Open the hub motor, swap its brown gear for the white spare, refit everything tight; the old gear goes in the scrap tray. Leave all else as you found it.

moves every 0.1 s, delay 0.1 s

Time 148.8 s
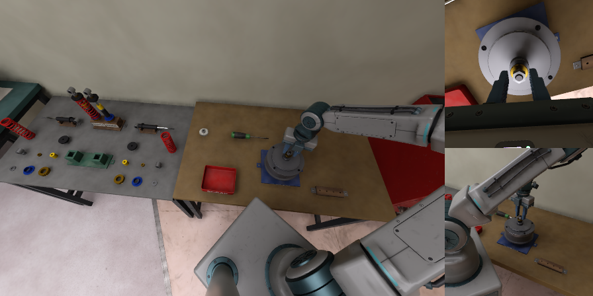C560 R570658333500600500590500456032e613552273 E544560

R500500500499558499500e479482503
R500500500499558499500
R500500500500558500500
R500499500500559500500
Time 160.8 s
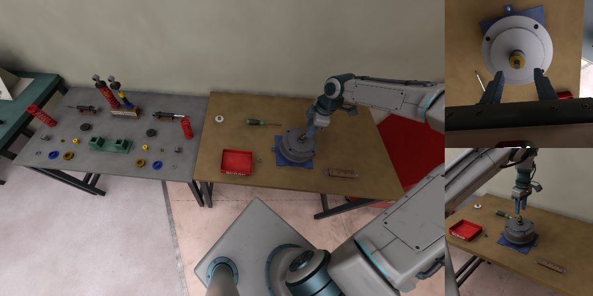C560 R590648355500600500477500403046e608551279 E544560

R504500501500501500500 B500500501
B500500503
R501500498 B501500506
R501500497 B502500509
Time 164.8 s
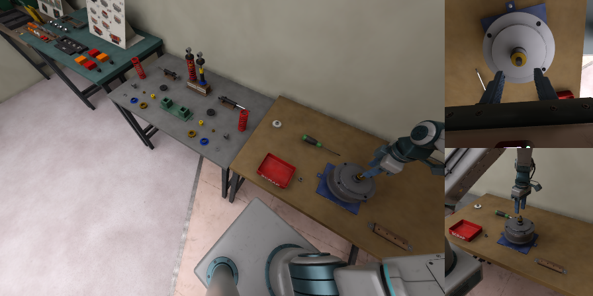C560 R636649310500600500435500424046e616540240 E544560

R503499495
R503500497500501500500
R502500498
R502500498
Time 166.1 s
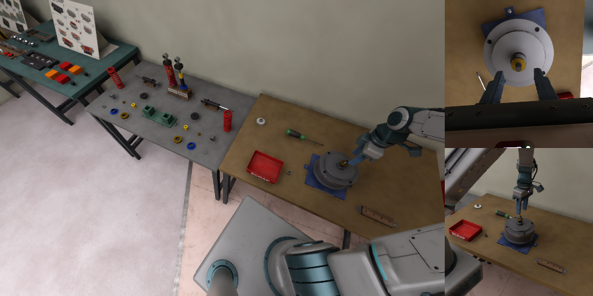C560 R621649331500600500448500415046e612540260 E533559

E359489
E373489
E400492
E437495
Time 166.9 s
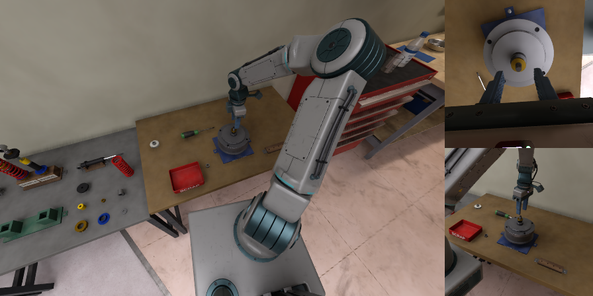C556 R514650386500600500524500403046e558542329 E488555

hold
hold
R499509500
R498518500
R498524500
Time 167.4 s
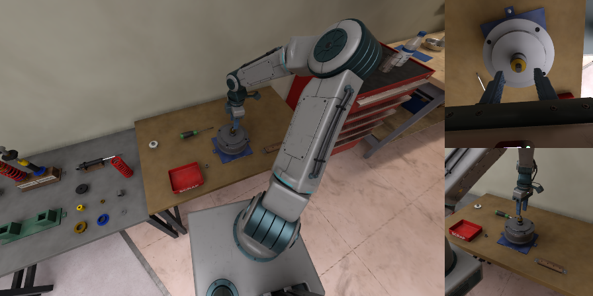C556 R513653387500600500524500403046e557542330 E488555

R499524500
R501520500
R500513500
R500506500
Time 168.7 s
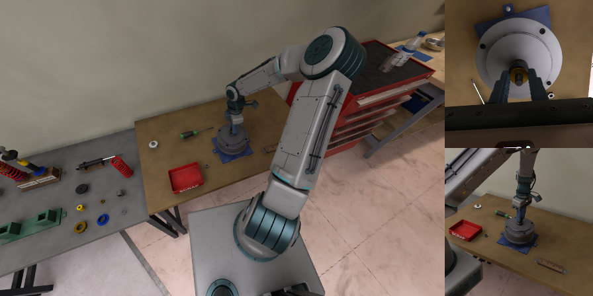C556 R513662387500600500524500403028e556547336 E488555

R499482500
R497479500
R489484499
R476492498
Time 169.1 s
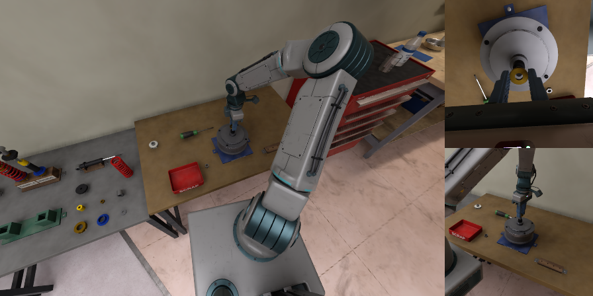C556 R512655386500600500524500403028e556544333 E488555

R463502498
R455511497e476510518
R452519496e472515522
R452525496e469518524
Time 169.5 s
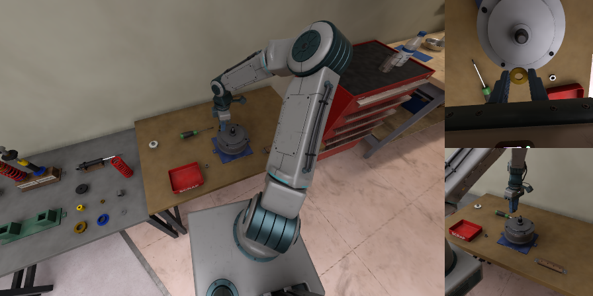C556 R496657385500600500524500403028e549545336 E488555

R455529497e467520524
R458533497e467523523
R463538497e468526522
R467542497500500500500e468529521
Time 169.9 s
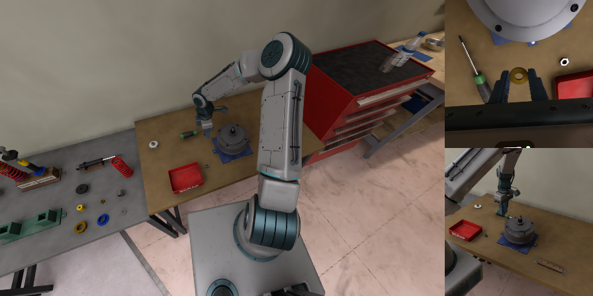C556 R478670384500600500524500403028e535553346 E488555

R474543498e471530518
R482542499e476528515
R489537499e483525512
R495531499e488521510
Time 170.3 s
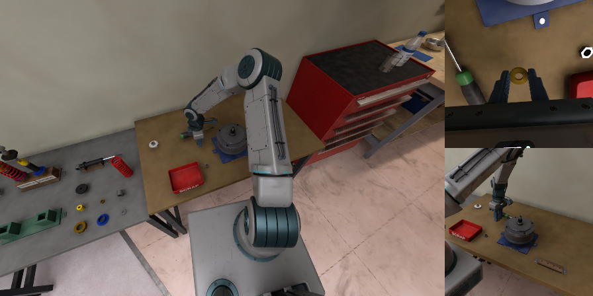C556 R468687383500600500524500403028e524565354 E488555

R498523499e492516507
R500515500e495510504
R500509500e497505502
Re499502501
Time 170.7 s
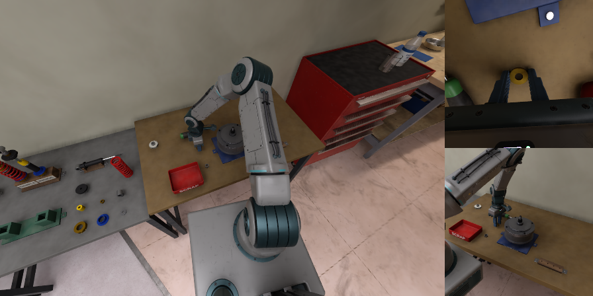C556 R467696383500600500524500403028e520572357 E488555

R501502500500500499500
hold
R500502500
R500502500500500500512
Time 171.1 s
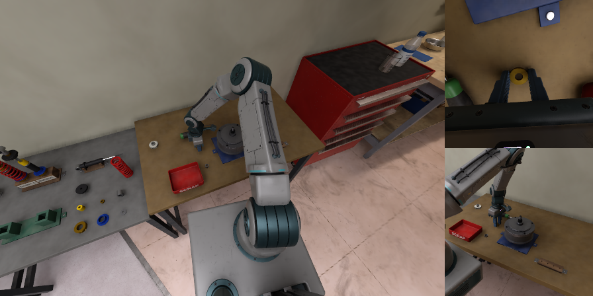C556 R467696383500600500524500403028e519573357 E488555

hold
hold
R500502501
R500498501
R500490501
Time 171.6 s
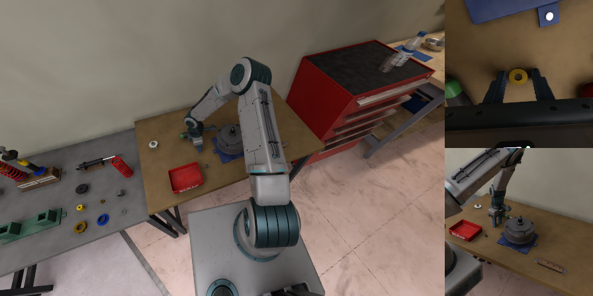C556 R467696383500600501524500403040e519572357 E488555

R502477500
R508463500
R516456501
R523453502e530470484
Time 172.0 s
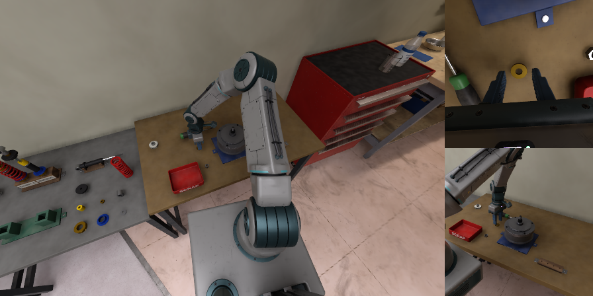C556 R468688383500600500524500403040e522566354 E488555

R529455502
R535458503
R539462503
R542464503
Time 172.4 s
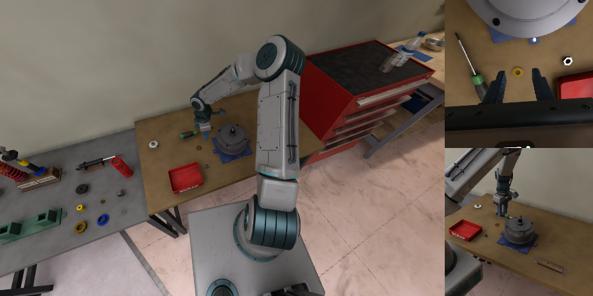C556 R480670384500600501524500403040e535554347 E488555

R544468503
R545473503
R544481504
R541489503
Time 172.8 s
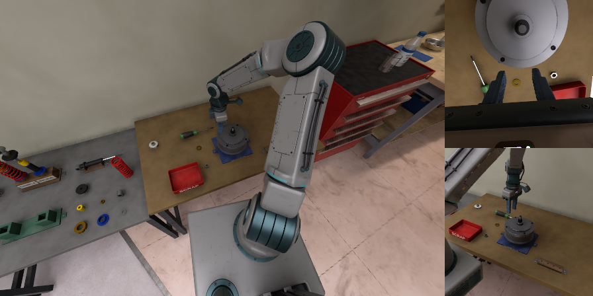C556 R498656385500600500525500403040e548545336 E488555

R532500502
R521513501e514507501
R511523501
R504526501
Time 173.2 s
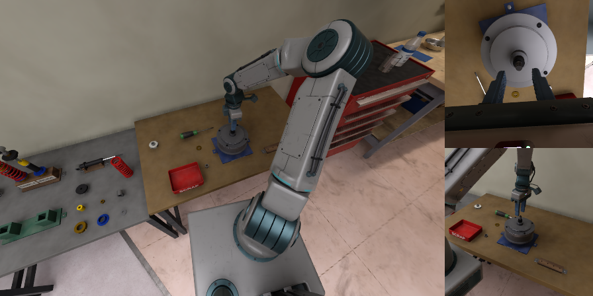C556 R511655386500600500524500403040e556544333 E488555

R500522500
R499516499
R500510500
hold
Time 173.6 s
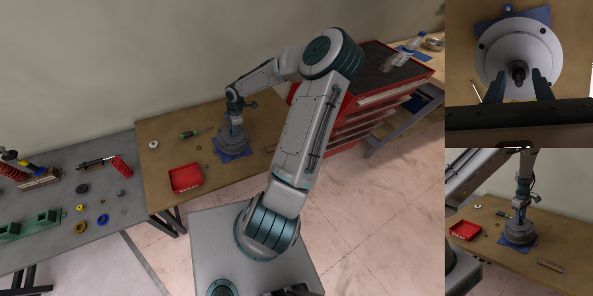C556 R512664386501600500524500403040e556548337 E488555

R500501500
hold
hold
R500500500500500500460
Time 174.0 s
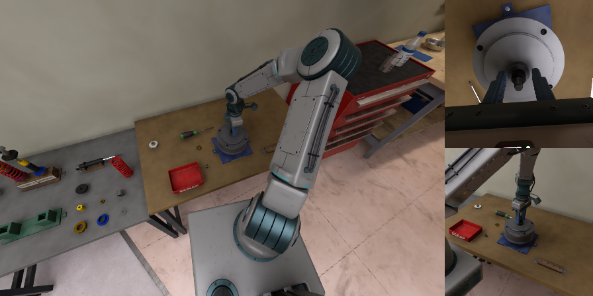C556 R512666387501600500524500403040e556549338 E488555

hold
hold
hold
R500495500
R500487500
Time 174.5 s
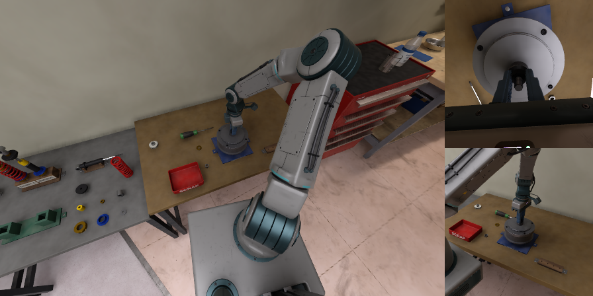C556 R512666387501600500524500403020e556549338 E488555

R500480500
R500475500
R496477499500499501500
R490483496500495500500
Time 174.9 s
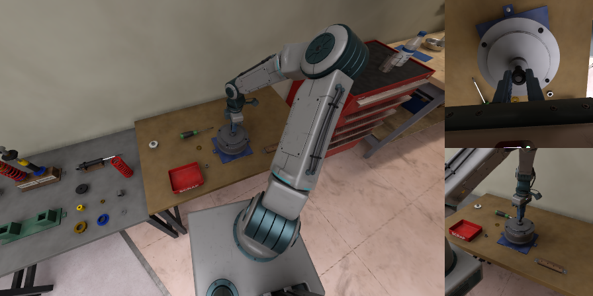C556 R512658386501600500524500403020e556545334 E488555

R478495491500491500500
R464506486500486500500
R455517483500483500500
R453523482500481500500e479514521
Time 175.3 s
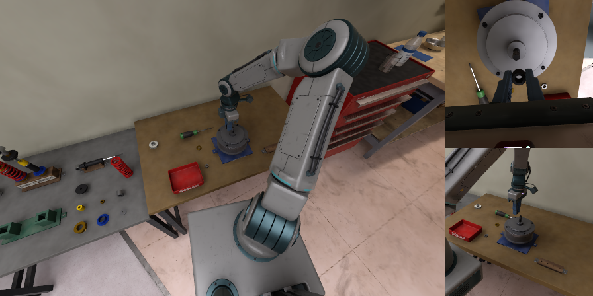C556 R504655383500600500536500407020e552543333 E488555

R455529482500481500500
R458533482500481501500
R461537484500481501500
R465540485500481500500
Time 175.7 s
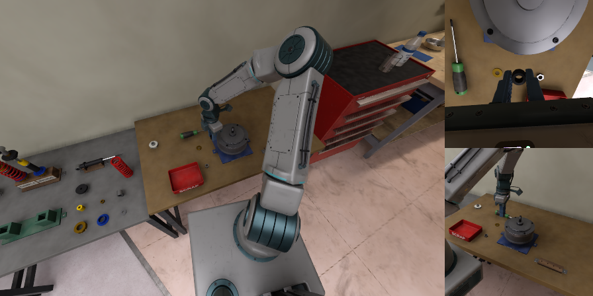C556 R485667376500600500560500420020e542550343 E488555

R470542488500482500500
R476542491500483500500
R485539493500485500500e483530518
R492534496501488501500
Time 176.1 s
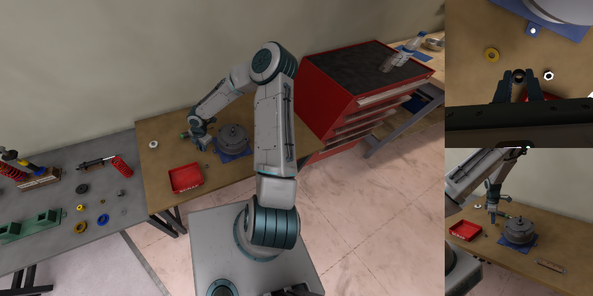C556 R473684371501600500579499438020e530562352 E488555

R497526498501492501500
R499517499
R500509500
hold
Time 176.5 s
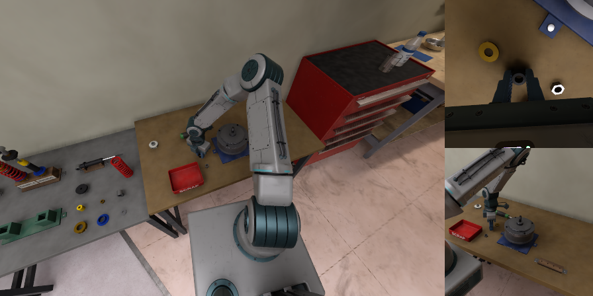C556 R470696369500600500586500449020e526571357 E488555

hold
R501502500500500500539
hold
hold
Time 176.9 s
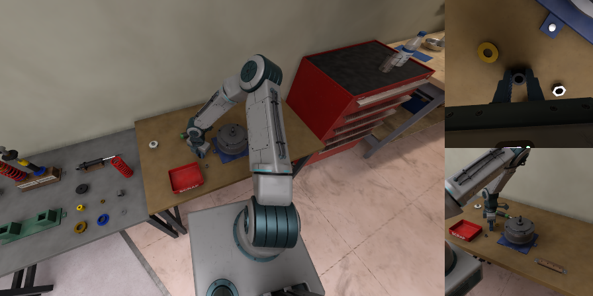C556 R470696370500600500586500449022e526571357 E488555

hold
R500496500
R500488501
R497479505501504499500
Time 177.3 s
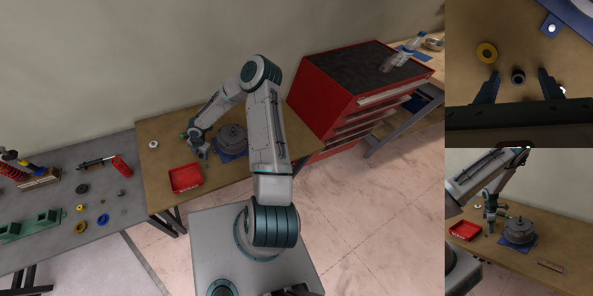C556 R470696369500600500586500449059e526571357 E488555

R491473513502510498500
R482472524505515496500
R476477535508519493500
R472483542510521490500e458506498
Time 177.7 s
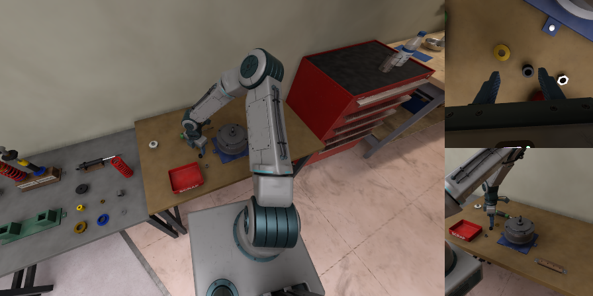C556 R466686375503600504579500438059e523565354 E488555

R470489545510521488500
R472495544510520487500
R473499540508518489500
R478504532505516492500
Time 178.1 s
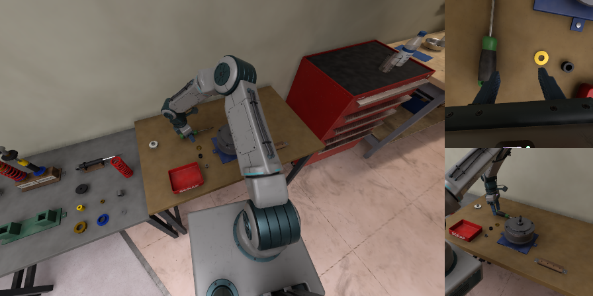C556 R455681392521597514557499418059e505571353 E488555

R484510524503513495500
R491513515502509498500
R496513507501504499500
R500509502
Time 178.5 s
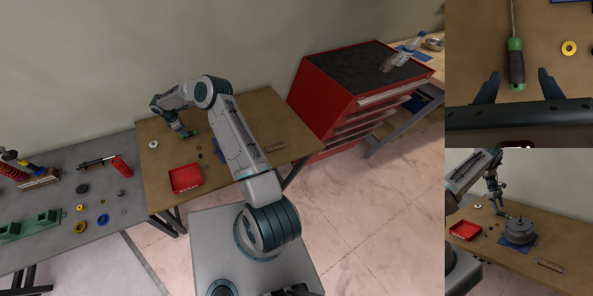C556 R447684402531594513540499408059e492584354 E488555

hold
hold
hold
R501507501
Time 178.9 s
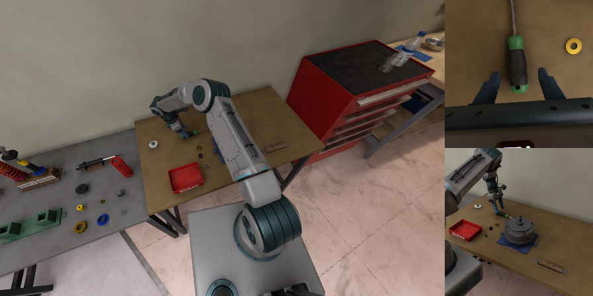C556 R447686403532594513539500408059e491586354 E488555

R501515502500499500500
R500519501
R500518500500499500500
R500514499
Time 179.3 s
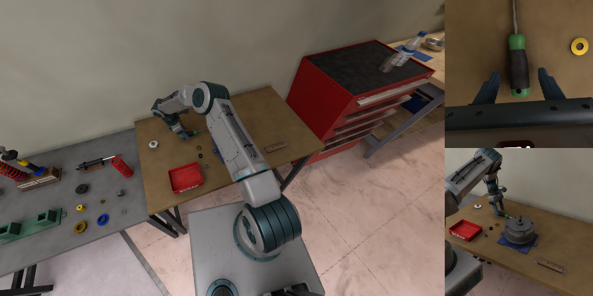C556 R447691404532594513540500408059e490589354 E488555

R500510500
R500505500
hold
hold
